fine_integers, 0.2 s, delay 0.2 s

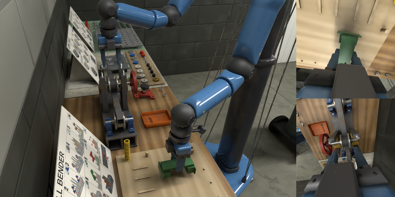R 616 1 308, 0 0 -100, 100 1 0, 53. L 438 404 72, -1 0 -100, 1 -100 0, 40. Base. Camera 692 954 758, -21 -80 -56, -97 24 1
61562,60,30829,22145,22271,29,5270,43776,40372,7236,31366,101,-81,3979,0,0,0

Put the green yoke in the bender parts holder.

61542,-91,29598,22139,22262,75,5270,43712,40308,6613,31375,101,-69,2977,-4,10,2
